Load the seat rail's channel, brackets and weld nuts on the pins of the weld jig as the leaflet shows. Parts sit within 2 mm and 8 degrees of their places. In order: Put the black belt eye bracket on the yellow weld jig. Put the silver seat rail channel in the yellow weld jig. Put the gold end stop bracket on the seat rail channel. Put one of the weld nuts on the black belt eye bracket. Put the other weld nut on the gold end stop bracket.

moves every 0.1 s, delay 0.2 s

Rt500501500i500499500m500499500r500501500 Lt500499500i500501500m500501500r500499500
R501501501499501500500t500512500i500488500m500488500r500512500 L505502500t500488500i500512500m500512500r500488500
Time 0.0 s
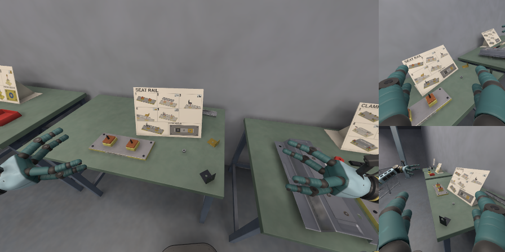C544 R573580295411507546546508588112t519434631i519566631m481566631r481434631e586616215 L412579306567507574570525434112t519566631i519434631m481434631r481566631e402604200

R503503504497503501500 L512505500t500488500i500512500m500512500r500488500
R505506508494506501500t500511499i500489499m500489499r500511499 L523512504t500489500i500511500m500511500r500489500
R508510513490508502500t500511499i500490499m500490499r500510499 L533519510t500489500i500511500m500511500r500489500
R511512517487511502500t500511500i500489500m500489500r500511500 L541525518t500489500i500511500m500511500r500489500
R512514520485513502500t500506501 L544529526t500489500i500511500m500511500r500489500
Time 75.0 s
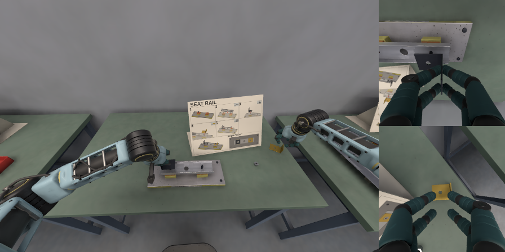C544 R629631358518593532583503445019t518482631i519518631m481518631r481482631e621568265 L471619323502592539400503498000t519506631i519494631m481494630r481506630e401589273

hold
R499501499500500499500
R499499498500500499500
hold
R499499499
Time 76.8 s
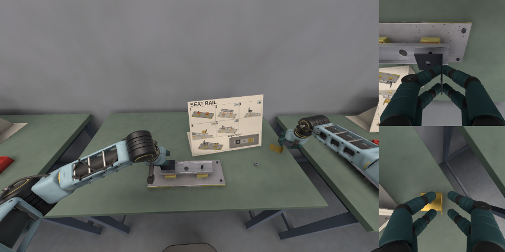C544 R635638360519593532586500449019t518482631i519518631m481518631r481482631e619570267 L470620322502592539400502498000t519506631i519494631m481494630r481506630e401589273

R499517499t500505500i500495500m500495500r500505500e496504505 L499513499
R499511498t500505500i500495500m500495500r500505500e497504503 L499513498
R499507498t500505500i500495500m500495500r500505500 L499513498
Rt500505500i500495500m500495500r500505500 L499511498
Rt500505500i500495500m500495500r500505500 L499509499t500478488i500535471m500534473r500467475
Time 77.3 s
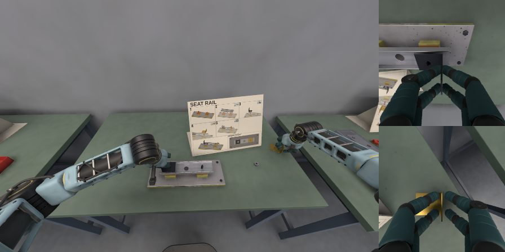C544 R635646359519593532586500449008t518488631i519512631m481513631r481487631e618572268 L471625323501592538400501498000t519506631i519494631m481495630r481506630e401591272

Rt500502500i500495500m500495500r500505500 L499505499t500492496i500514492m500513493r500487493
Rt500506497i500490495m500490495r500510495 L499503499t500501500i500499500m500499500r500501500
Rt500518489i500472482m500473483r500527483 L499500499t500503500i500497500m500497500r500503500
Rt500528480i500460466m500461467r500539467 L499498499t500505500i500496500m500496500r500505500
R499496499t500530478i500459462m500459463r500541463 L499492499t500510500i500492500m500491500r500509500
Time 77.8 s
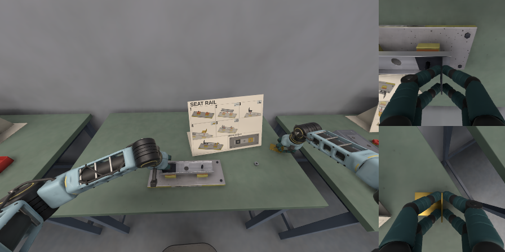C544 R635647359519593532586500449000t518493631i519508632m481507632r481492632e618572269 L471629323501592538400501498000t519506631i519492631m481493631r481507630e401592272

R499492499t500529479 L499485498t500508500i500493500m500493500
R499482499 L499475498t500504500r500504500
R499474499 L499468498i500498500
R499470498 L499468499
R499473499 L500475499
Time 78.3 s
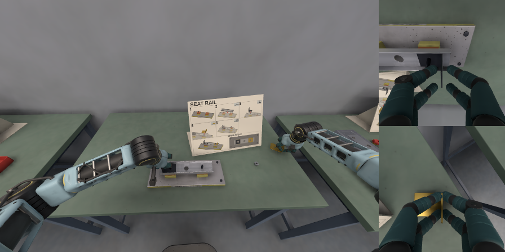C544 R634645360519593532586500449000t518495630i519506631m481506630r481494630e618572268 L471624322501592538400502498016t519516631i519484631m481485631r481516631e401591272

R499482499 L500485499
hold
hold
hold
hold
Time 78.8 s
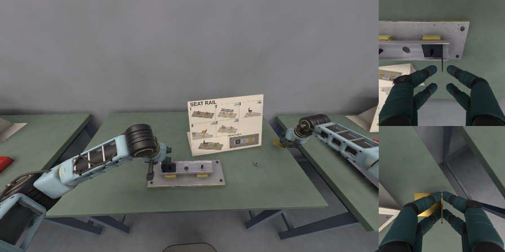C544 R635636360519593532586500449000t518495630i519506631m481506630r481494630e620569267 L471615323501592538400501498016t519516631i519484631m481484631r481516631e402588275

hold
hold
R498498498
hold
hold
R498498499
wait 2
R495492498500499500500 L492497501499498500500
R490485496500497500500 L484493503499494500500
R477478491500495501500 L470488507498489499500
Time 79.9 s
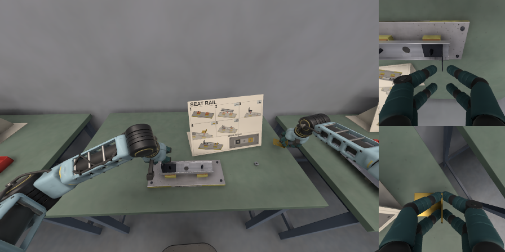C544 R634636360519593532586500449000t518495630i519506631m481506630r481494630e620568267 L471615323501592538400501498016t519516631i519484631m481484631r481516631e402588275

R463476486500493501500 L459485509497484499500i500501500r500501500
R450479483499492501500 L450483511496481499500t500496499i500506498m500505499r500495499e477479490
R442483481499492501500 L446482512496479498500t500498500i500502500m500502500r500498500e475473489
R439488480499491501500 L445482512497477498500t500495498i500507498m500506498r500494498
R438492479499491501500t500528480 L445482511499477498500t500501501i500499501m500499501r500501501
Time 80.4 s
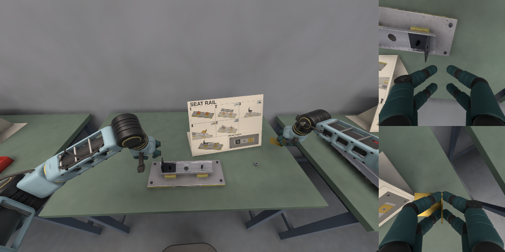C544 R623628356516593534590501456000t518495630i519506630m481506630r481494630e623565262 L458610326496594534402502482014t519515631i519485631m481485631r481516631e397584273

R438494479499491501500 L445483509500477499500t500501501r500501501
R437495479499491501500 L446484508500477498500t500502501i500497501
R437497479499491501500 L446486507501477498500
R437498479499491502500 L447487507502477498500
R437499479500490502500 L447488506503478498500
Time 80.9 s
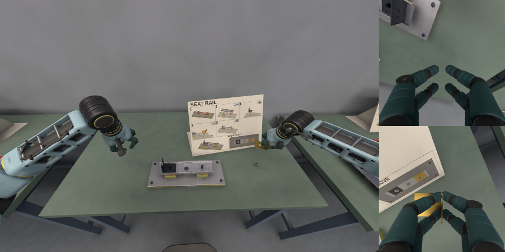C544 R597625348511593535595501468000t518495630i519506630m481506630r481494630e624564260 L435603331488595529414505450011t519514631i519487631m481486631r481514631e387576266

R437499479500490501500 L448488506504478498500
R437499479500491501500 L449488505504478498500
R437499479500491501500 L449489504505478497500
R438499479500491501500e483512526 L449490503505478497500
R439500479500491501500e480512528 L450490503506478497500
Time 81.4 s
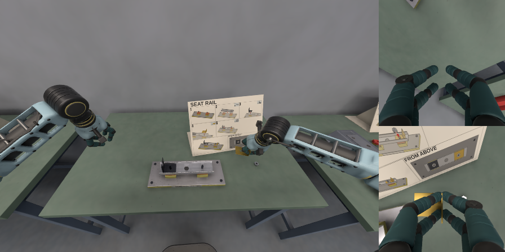C544 R570624339505593536598501482000t518495630i519506630m481506630r481494630e621568265 L412598334483595528436510424012t519514631i519486631m481486631r481514631e382571258

R439499480500491501500 L451491502506478497500
R439500479501491501500 L452491502507479496500
R441499480501491501500 L453492502507480496500
R445499481501491501500 L457492501507481496500
R456499485500493501500 L466494500506485497500
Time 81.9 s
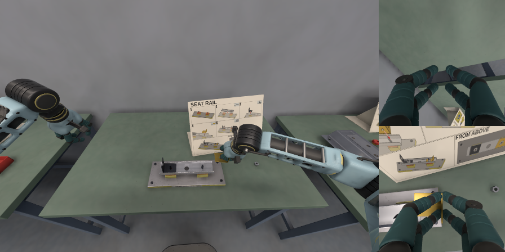C544 R543624331500593537600502495000t518495630i519506630m481506630r481494630e612574277 L390594336479593529465520409012t519514631i519486631m481486631r481514631e378568252

R469499489500495501500 L476496499504489498500
R483500493 L488497499502494500500
L496498499
L501498499501499501500
hold
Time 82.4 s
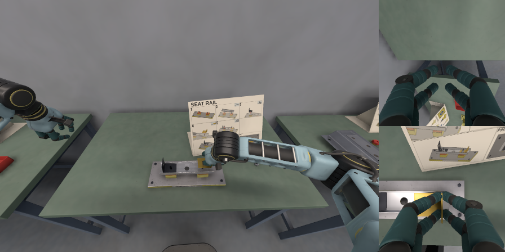C544 R525624325496593537600503504000t518495630i519506630m481506630r481494630e602578286 L376592337477592531486528405012t519514631i519486631m481486631r481514631e377566248

hold
R501499499
hold
R502499499
R503500500 L503499499
hold
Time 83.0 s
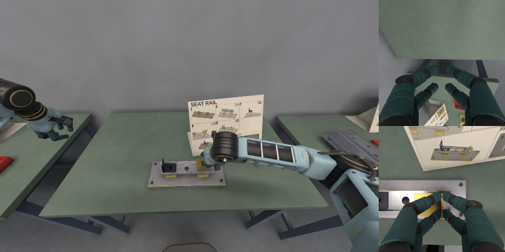C544 R524624325495593537600503505000t518495630i519506630m481506630r481494630e601579287 L376592337476592531486529405012t519514631i519486631m481486631r481514631e377566248

hold
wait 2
R501501498501500499500
R501504498500500498500
R501508498500501497500
R501510499500501497500
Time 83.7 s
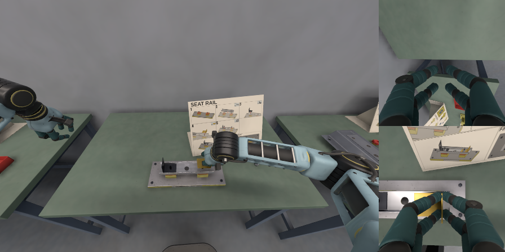C544 R525625325496593537600503505000t518495630i519506630m481506630r481494630e602579286 L376592337476592531486529405012t519514631i519486631m481486631r481514631e377566248

R501512499
R501513499
R501514499t500527481i500459462m500460463
R501514499
R501512499
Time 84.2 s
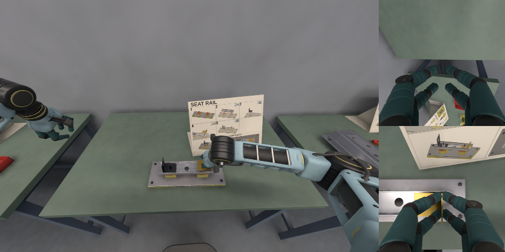C544 R525629325499593537600499504000t518495630i519506630m481506630r481494630e600580287 L376592337476592531486529405012t519514631i519486631m481486631r481514631e377566248

R501509499t500521487i500466474m500467475r500533475
R501505499t500508496i500487493m500487493r500513493
R501503499t500499500i500501500m500501500r500499500
Rt500497500i500503500m500503500r500497500
R501498499t500496500i500505500m500505500r500495500
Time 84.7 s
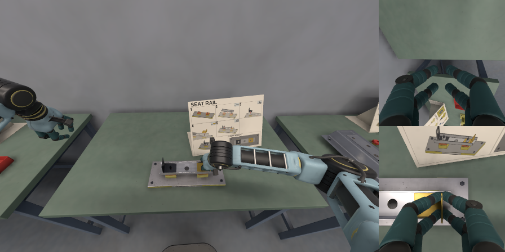C544 R525634325499593537600499504000t518494630i519506631m481506630r481494630e600582286 L376592337476592531486529405012t519514631i519486631m481486631r481514631e377566248

R501491499t500492500i500508500m500508500r500492500
R503483499
R512477502499501502500
R524477505499501504500t500494501i500506500m500506500r500494500
R541484509500503505500t500492501i500507500m500508500r500492500
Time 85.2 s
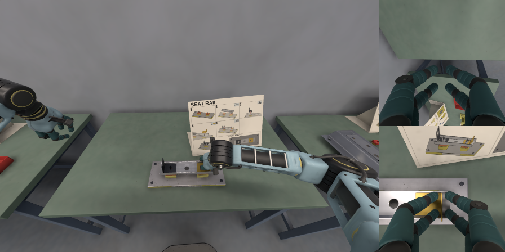C544 R525632325499593537600499504013t518486630i519514631m481514631r481486631e600581286 L376592337476592531486529405012t519514631i519486631m481486631r481514631e377566248

R555492511501504505500i500506500
R563499513503505503500m500504500
R565502514504506500500
R564503514504507497500
R563504514503507496500
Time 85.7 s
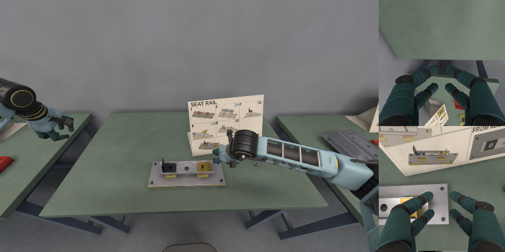C544 R542626329495592538600506499029t518477631i519522631m481523631r481477631e614574275 L376592337476592531486529405012t519514631i519486631m481486631r481514631e377566248

R563506515499507496500
R563508515495507496500
R561512515489507498500
R558515514484507500500
R549519512481506502500
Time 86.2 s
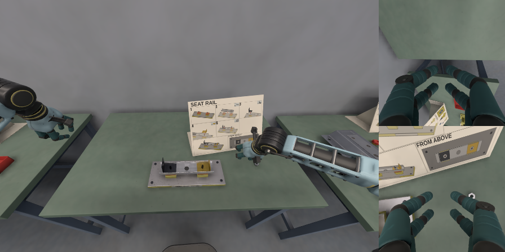C544 R570629336503592539599501490030t518477631i519523631m481523631r481477631e623567262 L376592337476592531486529405012t519514631i519486631m481486631r481514631e377566248

R538522510481504503500
R524521506485503503500
R512517503489502502500e492505514
hold
R501503499
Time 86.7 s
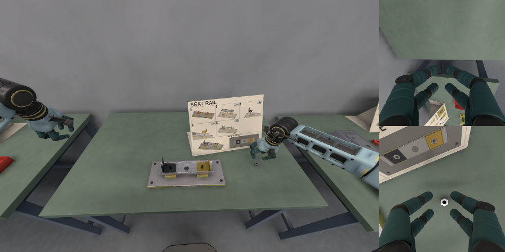C544 R590637341502599514598500482030t518477631i519523631m481523631r481477631e621569265 L376592337476592531486529405012t519514631i519486631m481486631r481514631e377566248

hold
hold
hold
hold
hold
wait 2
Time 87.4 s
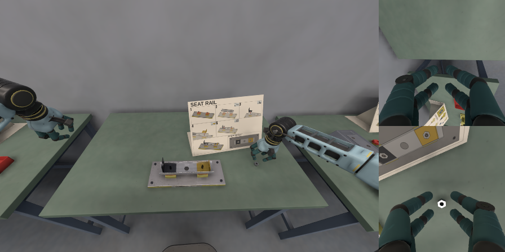C544 R591640341502600509598500481030t518477631i519523631m481523631r481477631e620569267 L376592337476592531486529405012t519514631i519486631m481486631r481514631e377566248

R500500499
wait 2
R500504499
R500509499
R500516499
R500521499499501501500
R500520499
R500516499500500500500t500506500i500495500m500495500r500505500
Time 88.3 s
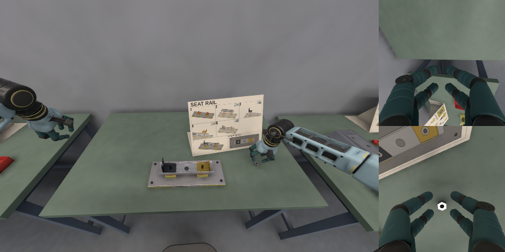C544 R591644341502600509598500481030t518477631i519523631m481523631r481477631e620570268 L376592337476592531486529405012t519514631i519486631m481486631r481514631e377566248

R500511499
R500507499t500506500i500495500m500495500
R500504499t500504500i500496500m500495500r500505500
Rt500504499i500495499m500495499r500505499
Rt500509497i500487496m500487496r500513496
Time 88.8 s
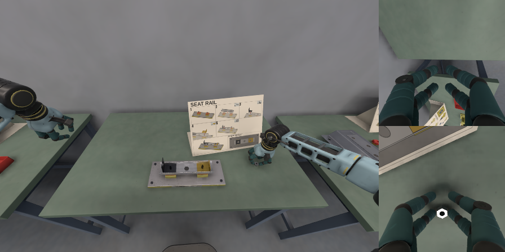C544 R591650341502600508598500480019t518483631i519518631m481518631r481481631e618573269 L376592337476592531486529405012t519514631i519486631m481486631r481514631e377566248

R500499499t501500500i500499500m500499500r500502500
R500497499t500497501
R500493499
R500484499r500502500
R500475499m500498500
